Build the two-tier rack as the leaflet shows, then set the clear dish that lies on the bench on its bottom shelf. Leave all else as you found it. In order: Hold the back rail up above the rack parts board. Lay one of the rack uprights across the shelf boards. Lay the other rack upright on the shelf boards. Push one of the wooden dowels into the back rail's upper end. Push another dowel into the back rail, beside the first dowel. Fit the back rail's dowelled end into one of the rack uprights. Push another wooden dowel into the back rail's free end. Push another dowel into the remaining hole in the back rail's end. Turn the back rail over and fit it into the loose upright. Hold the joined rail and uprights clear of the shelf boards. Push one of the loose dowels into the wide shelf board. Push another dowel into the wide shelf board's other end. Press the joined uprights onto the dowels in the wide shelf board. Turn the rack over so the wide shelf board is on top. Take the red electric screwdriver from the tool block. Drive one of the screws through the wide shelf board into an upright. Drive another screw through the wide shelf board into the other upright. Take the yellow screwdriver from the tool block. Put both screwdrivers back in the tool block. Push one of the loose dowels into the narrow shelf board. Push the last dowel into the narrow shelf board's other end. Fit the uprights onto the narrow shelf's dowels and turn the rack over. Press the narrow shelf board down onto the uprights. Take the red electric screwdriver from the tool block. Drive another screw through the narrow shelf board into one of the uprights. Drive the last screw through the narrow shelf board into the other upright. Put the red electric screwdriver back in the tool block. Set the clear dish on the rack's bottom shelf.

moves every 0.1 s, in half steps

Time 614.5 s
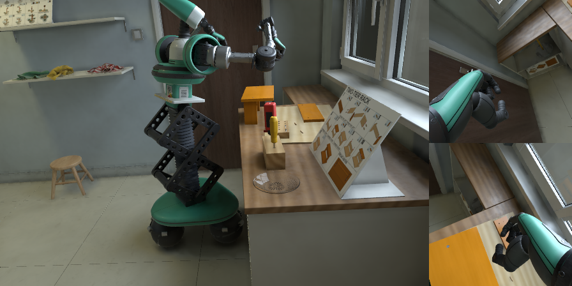C520 R584554724477597491587524544008t517530606i518563607m506543574r490540566l479539560e560539641 L509541825494599516403498474007t517469606i518437608m507457574r490460566l479461559e424546818

B506512509
hold
hold
hold
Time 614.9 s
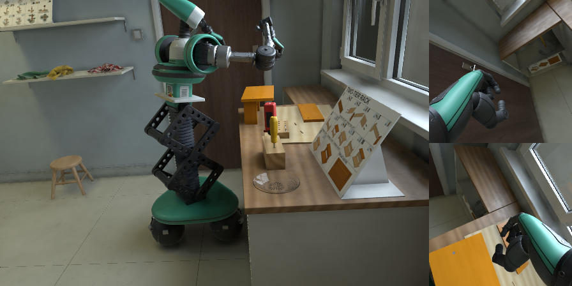C520 R583554729478597491586524545008t517530606i518563607m506543574r490540566l479539560e561539646 L506541829493599516404498473007t517469606i518437608m507457574r490460566l479461559e422546821

hold
hold
hold
hold
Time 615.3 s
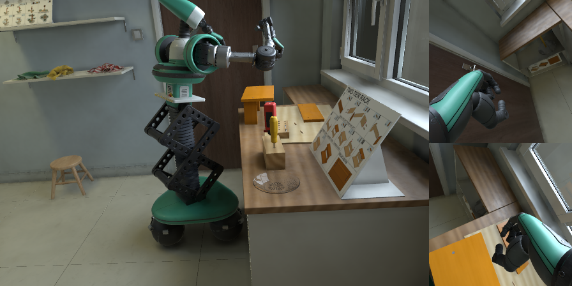C520 R583554729477597491586524545008t517530606i518563607m506543574r490540566l479539560e561539646 L507541829493598516404498473007t517469606i518437608m507457574r490460566l479461559e422546821

hold
R506508469503504495500
R514518440507508487500
R520526417511512481500
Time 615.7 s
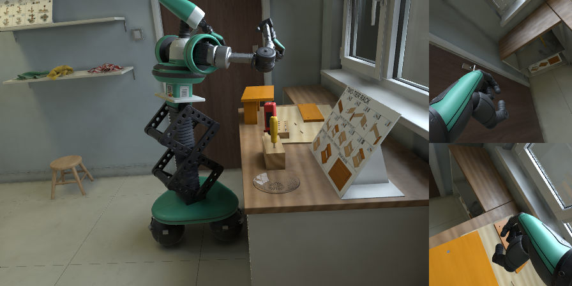C520 R585556723482598494588519543008t517530606i518563607m506543574r490540566l479539560e559541638 L507541829493598516404498473007t517469606i518437608m507457574r490460566l479461559e422546821

R523530404511514478500
R524534393511516476500
R527536383513516474500
R529538379513518474500
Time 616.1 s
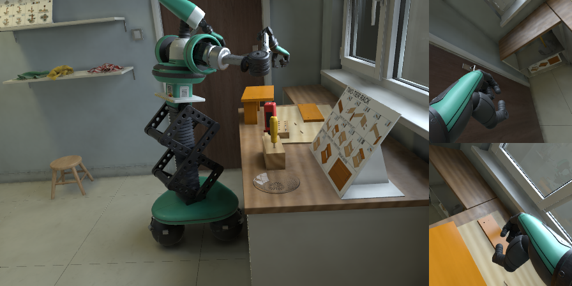C520 R591564701499600504594499534008t517530606i518563607m506543574r490540566l479539560e546539611 L507541828493598516404498473007t517469606i518437608m507457574r490460566l479461559e422546821

R529538379511518473500
R529538379513518472500
R529538379513518472500e385400433
R529538379514516473500e398424459
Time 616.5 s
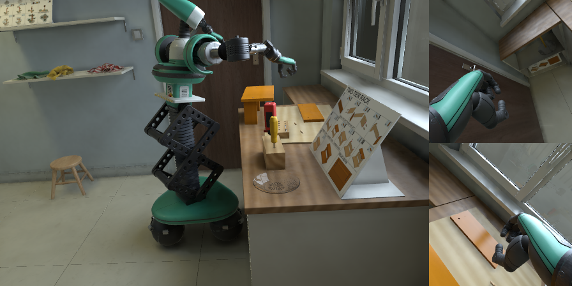C520 R597572676521597512595477520008t517530606i518563607m506543574r490540566l479539560e522519591 L506541828493598516404498473007t517469606i518437608m507457574r490460566l479461559e422546821

R527540381516516475500
R522548380516514482500
R516556382518512491500
R505570391521506507500
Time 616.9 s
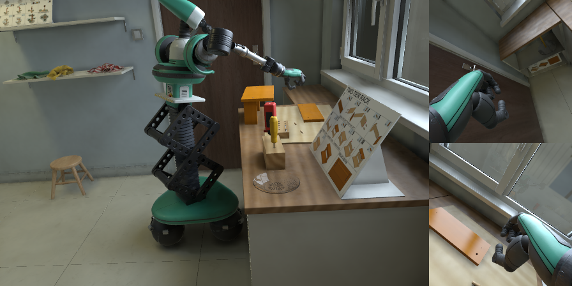C520 R602582651535591520593463506008t517530606i518563607m506543574r490540566l479539560e506512586 L507541828493598516404498473007t517469606i518437608m507457574r490460566l479461559e422547821

R497580400525498521500
R493582405525496528500
R491576412523494528500
R490570421521494526500
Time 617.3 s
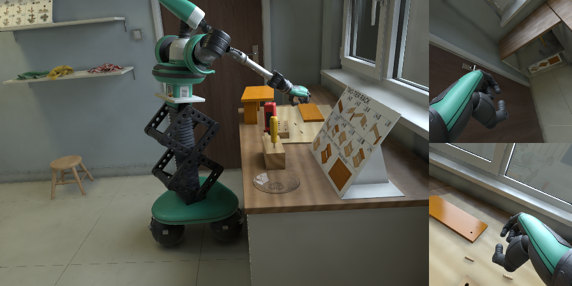C520 R600599631518591537598479503008t517530606i518563607m506543574r490540566l479539560e504513585 L507541828493598516404498473007t517469606i518437608m507457574r490460566l479461559e422547821

R491566428520496525500
R494560435518496522500
R495554443515496519500
R495550455514498514500
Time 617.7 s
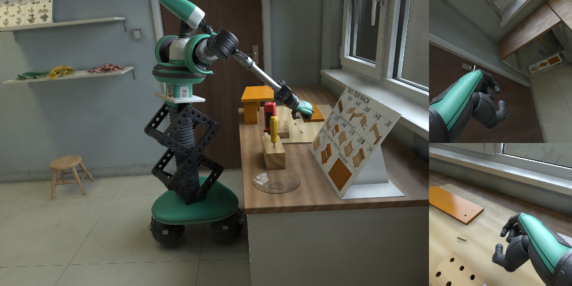C520 R598612617502586550600495505008t517530606i518563607m506543574r490540566l479539560e512516587 L507541828493598516404498473007t517469606i518437608m507457574r490460566l479461559e422547821

R495548465510498512500
R498542481
R499536493
R502520499500500500500
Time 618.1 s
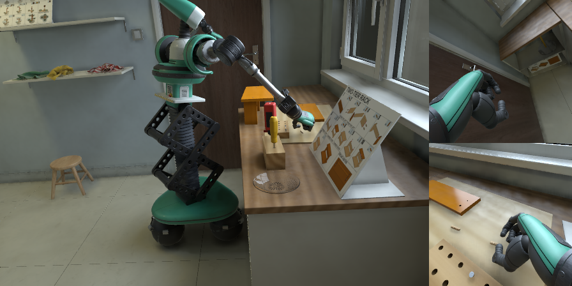C520 R597621613497584554600500506008t517530606i518563607m506543574r490540566l479539560e517522588 L507541828493598516404498473007t517469606i518437608m507457574r490460566l479461559e422547821

R500506500
hold
hold
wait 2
R501500502
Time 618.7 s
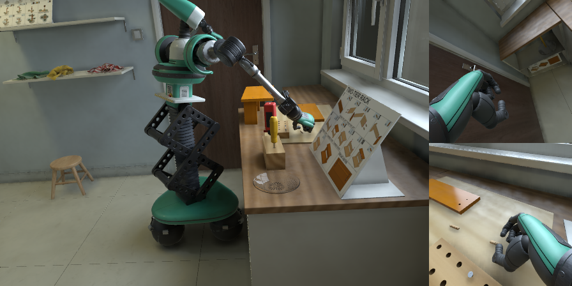C520 R597622613497584554600500506008t517530606i518563607m506543574r490540566l479539560e518522588 L507541828493598516404498473007t517469606i518437608m507457574r490460566l479461559e422547821

hold
hold
hold
R501508502t500501500i500499500l500500499
R501514502t501504499i501496499m500500498r500500498l500500498
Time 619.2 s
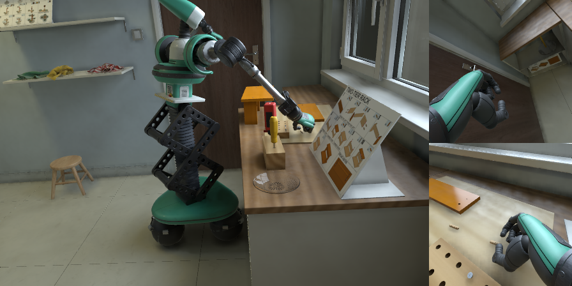C520 R598623613497584554600500506007t518531606i518562607m506543574r490540566l478539560e518523588 L507541828493598516404498473007t517469606i518437608m507457574r490460566l479461559e422547821

R501518502t500501500i500499500m500501500r500500499l501500500
R500516500i500501501m500500501r500500501
R500512500r500500501
R498510501
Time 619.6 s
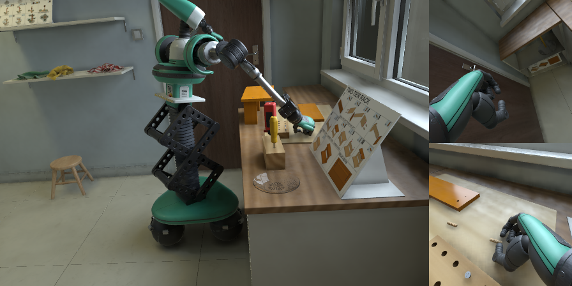C520 R598626613497584554600500506006t518532606i518562608m506543574r490540566l479539560e520525589 L507541828493598516404498473007t517469606i518437608m507457574r490460566l479461559e422547821

R498508501
R500506500
hold
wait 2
R500500500
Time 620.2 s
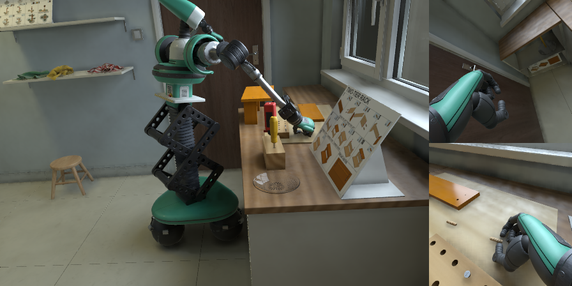C520 R598628613497584554600500506007t518532606i518563608m506543575r490540566l479539560e520526589 L507541828493598516404498473007t517469606i518437608m507457574r490460566l479461559e422547821

R500502500
hold
hold
hold
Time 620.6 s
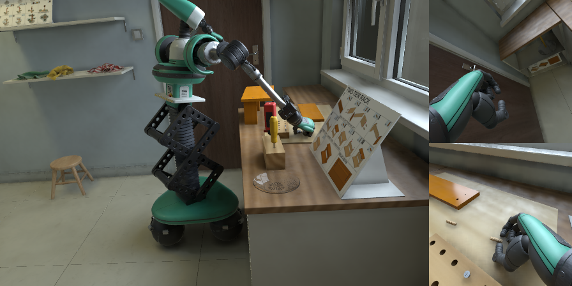C520 R598628613497584554600500506007t518532606i518563608m506543575r490540566l479539560e520526589 L507541828493598516404498473007t517469606i518437608m507457574r490460566l479461559e422547821

R500500500
R500502500
hold
hold
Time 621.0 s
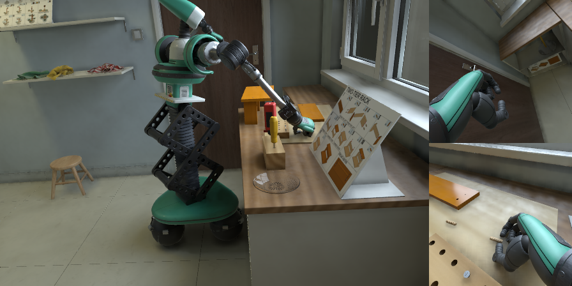C520 R598628613497584554600500506006t518532606i518563608m506543575r490540566l479539560e520526589 L507541828493598516404498473007t517469606i518437608m507457574r490460566l479461559e422547821

hold
hold
hold
Ri499500500
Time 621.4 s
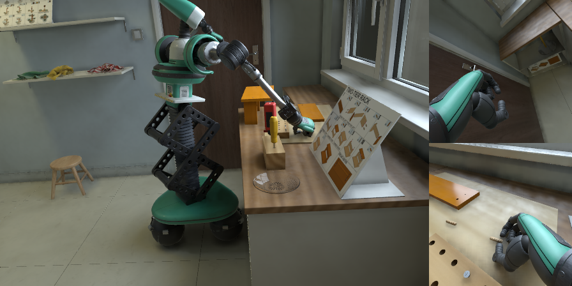C520 R598628613497584554600500506006t518532606i518563608m506543575r490540566l479539560e520526589 L507541828493598516404498473007t517469606i518437608m507457574r490460566l479461559e422547821

Rt500500501r500501500
hold
Rt500502500i500498500
Rt500505500i501495500
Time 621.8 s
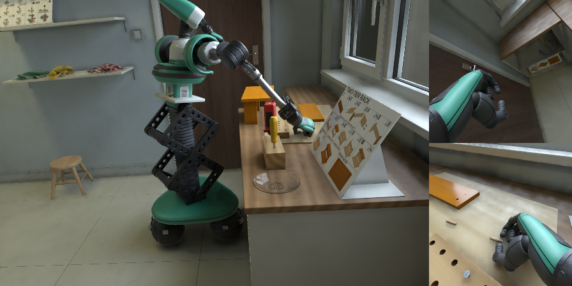C520 R598628613497584554600500506005t518533606i518562608m506543575r490541566l479539560e520526589 L507541828493598516404498473007t517469606i518437608m507457574r490460566l479461559e422547821

hold
Ri501495500
Ri500495500
Ri500495500
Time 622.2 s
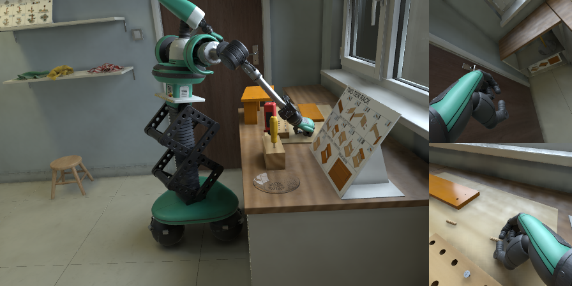C520 R598628613497584554600500506000t518537607i519555608m506543575r490541566l479539560e520526589 L507541828493598516404498473007t517469606i518437608m507457574r490460566l479461559e422547821

Rt500498500i500499500
Rt500500498i501498498m500500499r500500499l500500499
Rt500503497i501497497m500500497r500500497l500500497
Rt500503498
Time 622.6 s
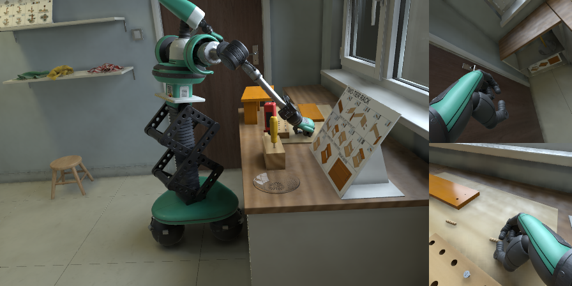C520 R598628613497584554600500506000t518536605i519554607m506543572r490541564l479539558e521526589 L507541828493598516404498473007t517469606i518437608m507457574r490460566l479461559e422547821

Rt500503499i500496499m500500497r500500497l501500497
Rt500502500i500497500m500500497r500500497
Ri500497499m500500497r500500497l500500498
Rt500503499m500500497r500500497l500500498
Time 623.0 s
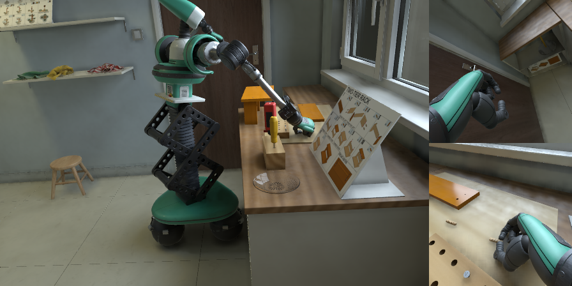C520 R598628613497584554600500506000t518536606i519554608m507543569r490540561l479539555e521526589 L507541828493598516404498473007t517469606i518437608m507457574r490460566l479461559e422547821

Ri501497498m500500497l500501498
Rt500502499i500498499r500501498
Rr500501499
Rm500500501r500501500l500500501
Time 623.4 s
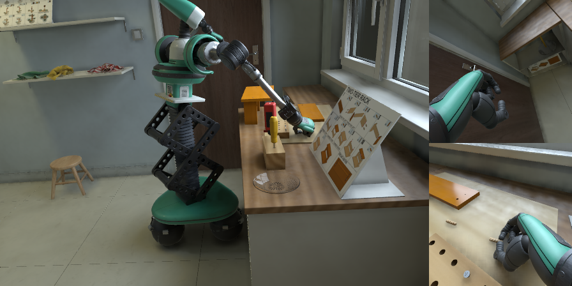C520 R598628613497584554600500506000t518536606i519554608m507543566r490541559l479540553e521526589 L507541828493598516404498473007t517469606i518437608m507457574r490460566l479461559e422547821

Rr500500501
hold
R500498500
R500494500
R500488500
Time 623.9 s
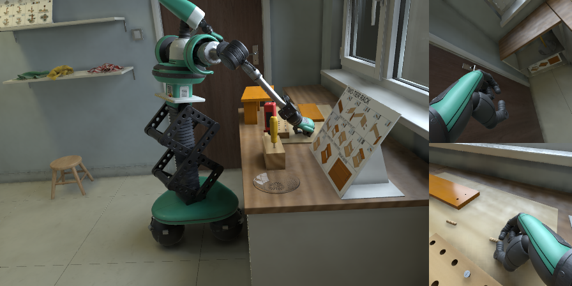C520 R597628613497584554600500506000t518536606i519554608m507543567r490541560l478540554e520526589 L507541828493598516404498473007t517469606i518437608m507457574r490460566l479461559e422547821

R500484500
R500482500
R500482500
hold
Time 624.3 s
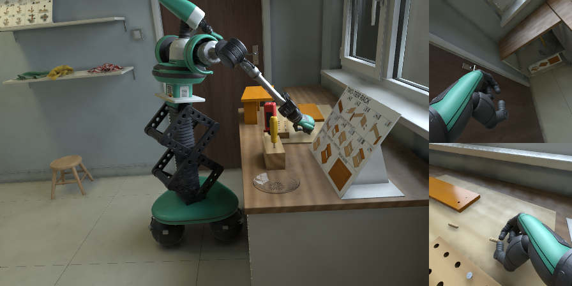C520 R598624613497584554600500506000t518536606i519554608m507543567r490541560l478540554e519524589 L507541828493598516404498473007t517469606i518437608m507457574r490460566l479461559e422547821

hold
hold
R503496507497494493500
R507494515493486482500
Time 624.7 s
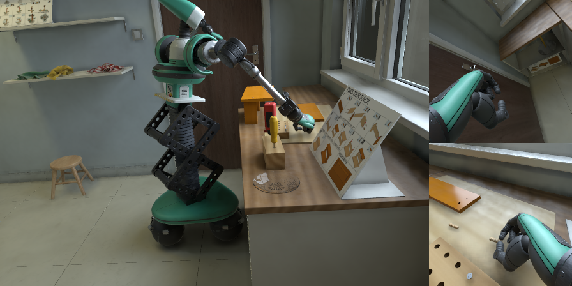C520 R598624614497584553600498508000t518536606i519554608m507543567r490541560l478540554e519524588 L507541828493598516404498473007t517469606i518437608m507457574r490460566l479461559e422547821

R508492522491478479500
R510492525491476476500
R510492525490476475500
R510490525489474473500
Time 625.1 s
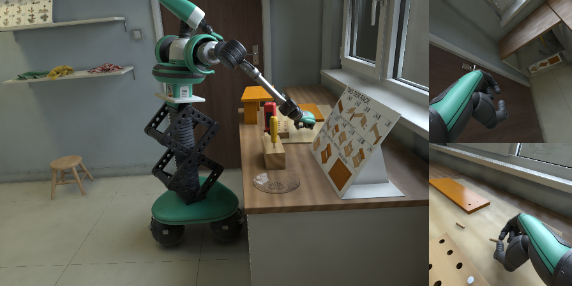C520 R600622619504588547595482525000t518536606i519554608m507543567r490541560l478540554e518525588 L507541828493598516404498473007t517469606i518437608m507457574r490460566l479461559e422547821

R510490525489474473500
R510492525490476475500
R508492527490476475500
R510492525490474475500
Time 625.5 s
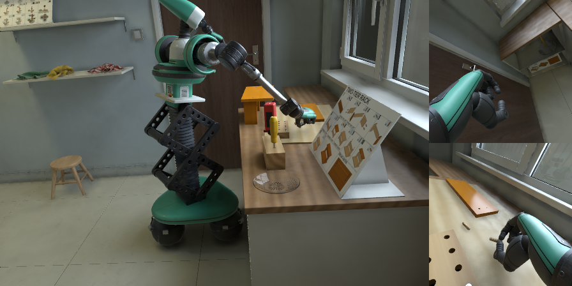C520 R603621624513590541584468544000t518536606i519554608m507543567r490541560l478540554e519527588 L507541828493598516404498473007t517469606i518437608m507457574r490460566l479461559e422547821

R509492524489474473500
R509492524489476473500
R508494527490476475500
R508494527490474475500
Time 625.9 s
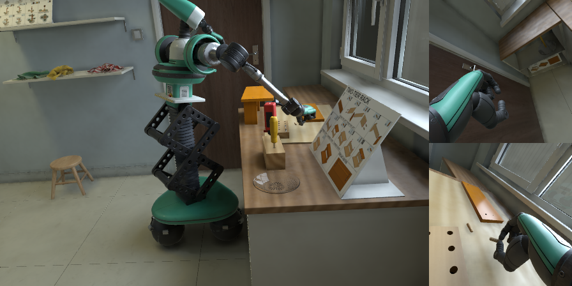C520 R605619629523590537567458561000t518536606i519554608m507543567r490541560l478540554e521529589 L507541828493598516404498473007t517469606i518437608m507457574r490460566l479461559e422547821

R510494525490474475500
R509494524490476475500
R509494524490476475500
R509494524490474475500
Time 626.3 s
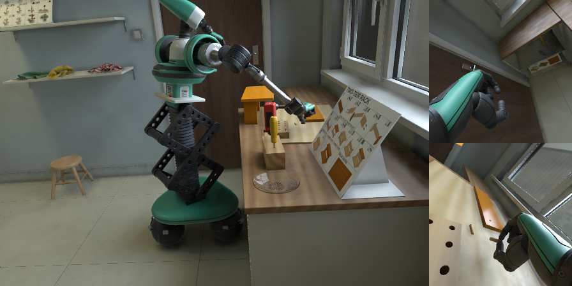C520 R608618634533588535546452575000t518536606i519554608m507543567r490541560l478540554e523530590 L507541828493598516404498473007t517469606i518437608m507457574r490460566l479461559e422547821

R510494525489474473500
R508496527489474473500
R509498524490476475500
R507498525490476475500
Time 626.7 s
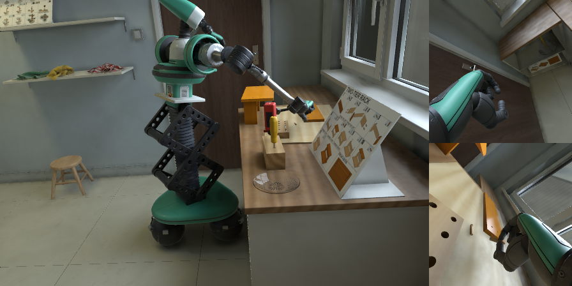C520 R610617639543583536521453586000t518536606i519554608m507543567r490541560l478540554e526532592 L507541828493598516404498473007t517469606i518437608m507457574r490460566l479461559e422547821

R507496525490474475500
R509496524490474475500
R510496525490476475500
R510498525489476473500
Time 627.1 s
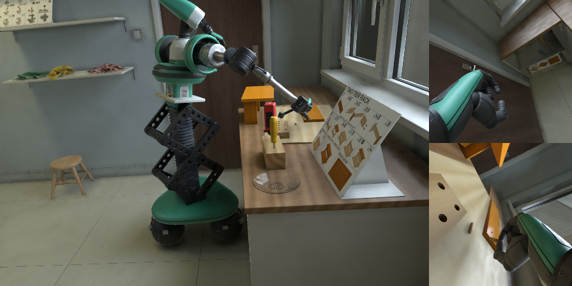C520 R612616645551577538496458591000t518536606i519554608m507543567r490541560l478540554e530534594 L507541828493598516404498473007t517469606i518437608m507457574r490460566l479461559e422547821

R509498524489474473500
R509498524490474475500
R509498524490476475500
R509498524488476476500
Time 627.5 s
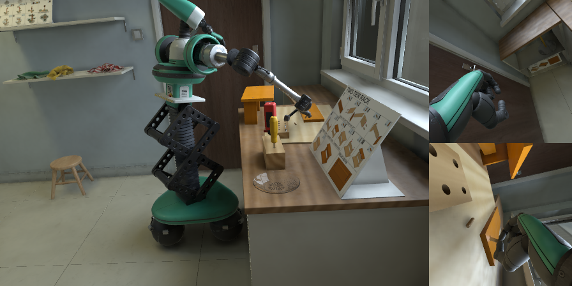C520 R615615650558569542472469591000t518536606i519554608m507543567r490541560l478540554e533536597 L507541828493598516404498473007t517469606i518437608m507457574r490460566l479461559e422547821

R509498524488474476500
R509498524489474473500e521502517
R509500524490476475500
R510498522490478475500
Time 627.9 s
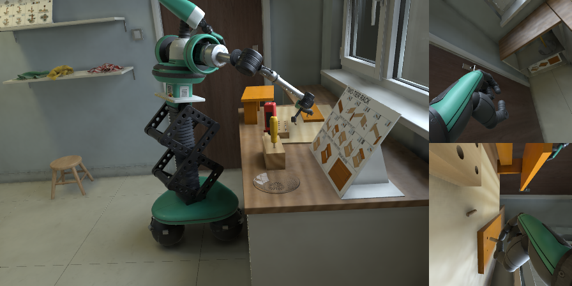C520 R617615655562562548450483585000t518536606i519554608m507543567r490541560l478540554e537536600 L507541828493598516404498473007t517469606i518437608m507457574r490460566l479461559e422546821

R506502521490478478500
R507500518492480481500
R507498515493484485500
R504500512494488487500
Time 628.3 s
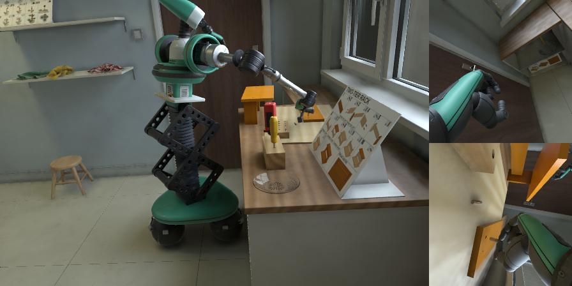C520 R618615659563556554437497578000t518536606i519554608m507543567r490541560l478540554e540537603 L507541828493598516404498473007t517469606i518437608m507457574r490460566l479461559e422546821

hold
hold
hold
R499506498
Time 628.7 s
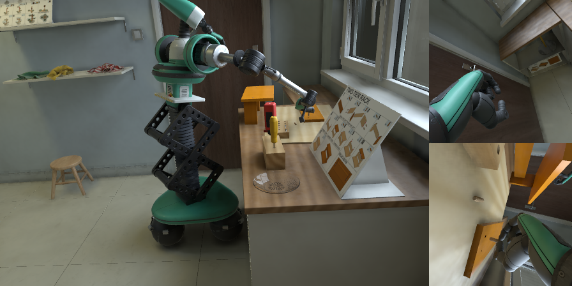C520 R619615660564554555435500576000t518536606i519554608m507543567r490541560l478540554e540537603 L507541828493598516404498473007t517469606i518437608m507457574r490460566l479461559e422546821

R497512500
R498512501
R498508501
hold
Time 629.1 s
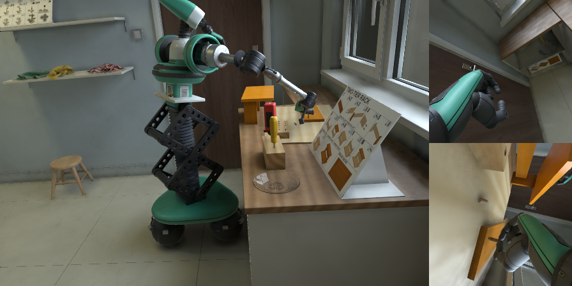C520 R618617660564554555435500576000t518536606i519554608m507543567r490541560l478540554e541538604 L507541828493598516404498473007t517469606i518437608m507457574r490460566l479461559e422546821

R500504500
R500504500
R500504500
hold
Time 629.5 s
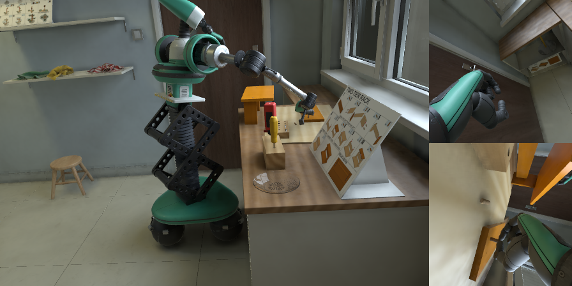C520 R618618660564554555435500576000t518536606i519554608m507543567r490541560l478540554e541539604 L507541828493598516404498473007t517469606i518437608m507457574r490460566l479461559e422546821

R500502500
hold
hold
hold
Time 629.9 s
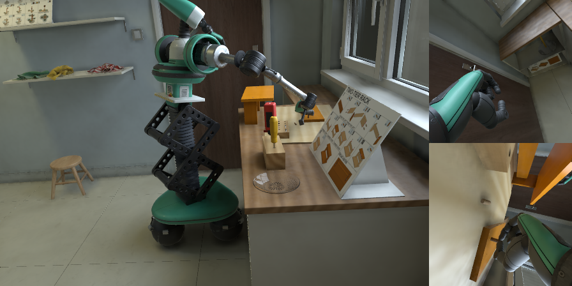C520 R618618660564554555435500576000t518536606i519554608m507543567r490541560l478540554e541539605 L507541828493598516404498473007t517469606i518437608m507457574r490460566l479461559e422546821

hold
R500500500t500501500i500497498
R500502500
Rt500502500i500498499
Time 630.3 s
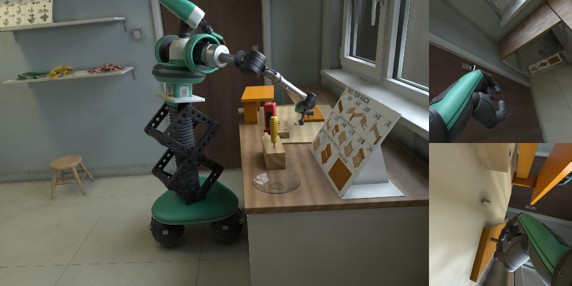C520 R618618660564554555435500576000t518536606i519553608m507543567r490541560l478540554e541539605 L507541828493598516404498473007t517469606i518437608m507457574r490460566l479461559e422546821

R500502500
hold
Rt500502499
hold
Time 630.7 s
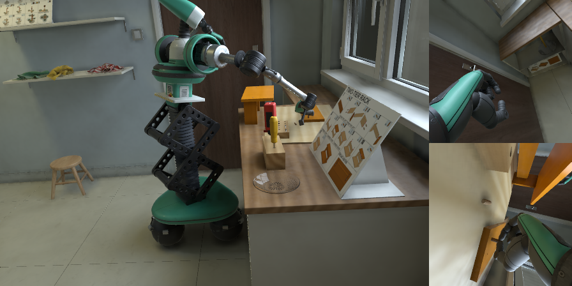C520 R618619660564554555435500576000t517536606i519554608m507543567r490541560l478540554e541539605 L507541828493598516404498473007t517469606i518437608m507457574r490460566l479461559e422546821

hold
Rt501503498i501497498
Rt501505498i501495498m500501499r499501499l500501499
Ri501495497m500501498r499501498l500501498
Rm500500497r500501497
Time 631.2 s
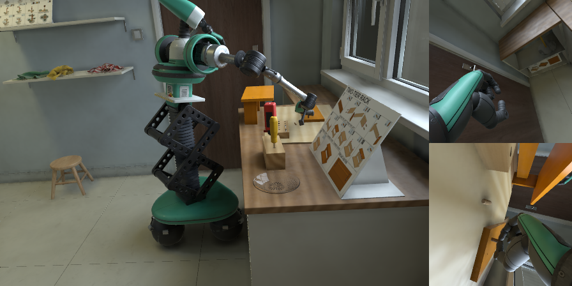C520 R618619660564554555435500576000t518536606i519553608m507544566r490542559l478541553e541539605 L507541828493598516404498473007t517469606i518437608m507457574r490460566l479461559e422546821

Rt501506497m500500497l500501498
Rm500501498r500501498
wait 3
R500502500
R500504500
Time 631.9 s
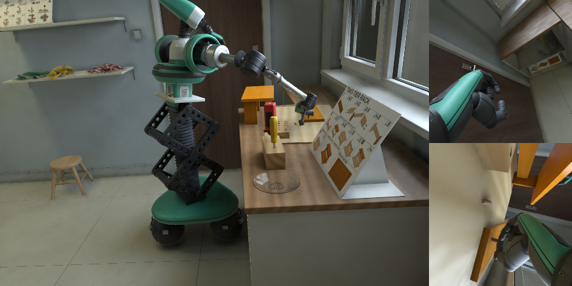C520 R618619660564554555435500576000t517536606i519554608m507545563r490543556l478542551e541539605 L507541828493598516404498473007t517469606i518437608m507457574r490460566l479461559e422546821

Ri501494497m500500499
R500504500t501508496i501493496
R500506500t501509496
Rt502510495i502491495
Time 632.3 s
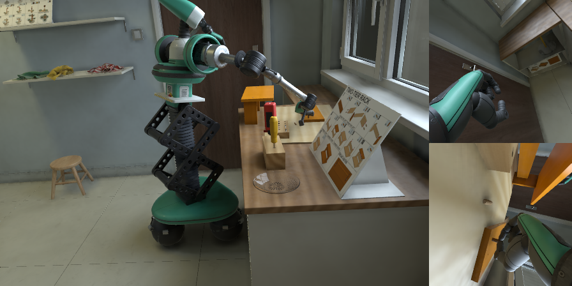C520 R618619660564554555435500576000t517536606i519554608m507545562r490543556l478542551e541539605 L506541828493598516404498473007t517469606i518437608m507457574r490460566l479461559e422546821

Rt502511494i502490494
Rt502512493i502489493
hold
Rt502512494
hold
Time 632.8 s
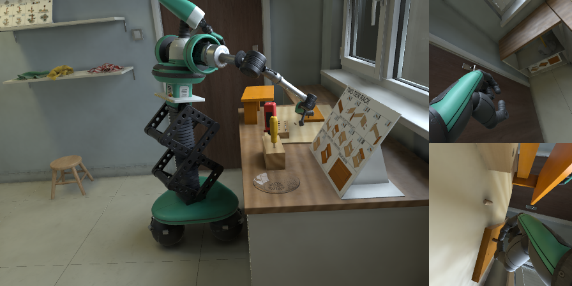C520 R618619660564554555435500576000t517536606i520553608m507545562r490543556l478542551e541539605 L507541828493598516404498473007t517469606i518437608m507457574r490460566l479461559e422546821

Rt502511494i501490494l501500499
Rt502512493i501489493
Rt503512493
Rt503511494i502490494
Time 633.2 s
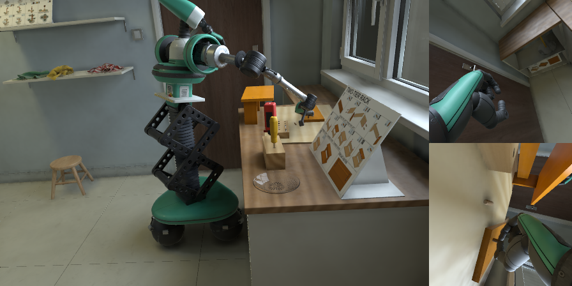C520 R618620660564554555435500576000t517536606i519553608m507545562r490543556l478542551e541539605 L507541828493598516404498473007t517469606i518437608m507457574r490460566l479461559e422546821

R500502500t503513492i502488492
R500504500t503515491i503487491
Rt502511494i502490494
R500504500t502512494
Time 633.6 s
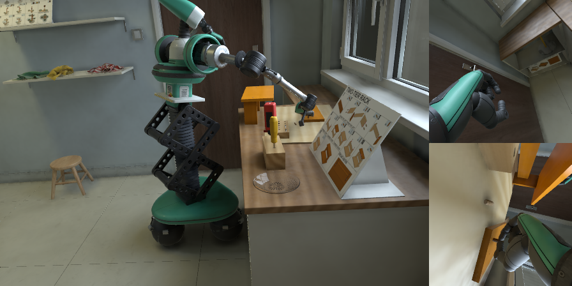C520 R618620660564554555435500576000t518536606i519553608m507545562r490543556l478542551e541540605 L506541828493598516404498473007t517469606i518437608m507457574r490460566l479461559e422546821

Rt503513492i503488492
R500504500t503515491i503487491
Rt503514492
Rt502509495i502491495r500501499
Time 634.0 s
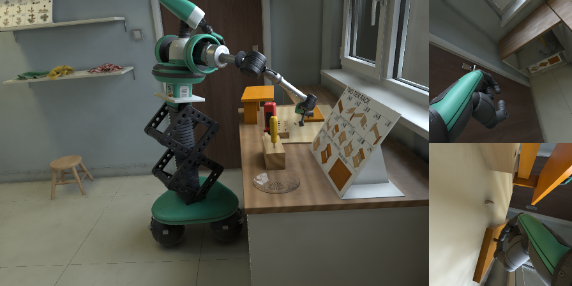C520 R618620660564554555435500576000t518537606i519553608m507545562r490543556l478542551e542540605 L507541828493598516404498473007t517469606i518437608m507457574r490460566l479461559e422546821

Rt501508496i501493496
Rt501509495i501491494
Rt501505497i501495497
R500500500t501500500i501500500
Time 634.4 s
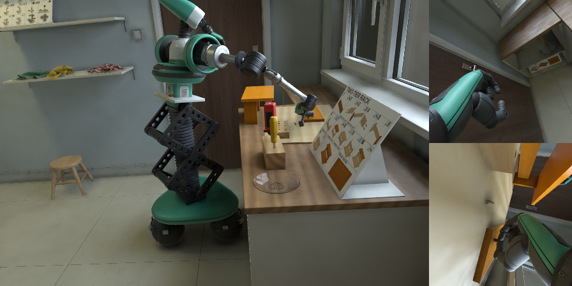C520 R618620660564554555435500576000t518536606i520553608m507545562r490544555l478542550e542540605 L507541828493598516404498473007t517469606i518437608m507457574r490460566l479461559e422546821

R502498499t500499500i499501500
Rt500498500i499502500
Rt500497500i499503500
Rt500497500i500503500
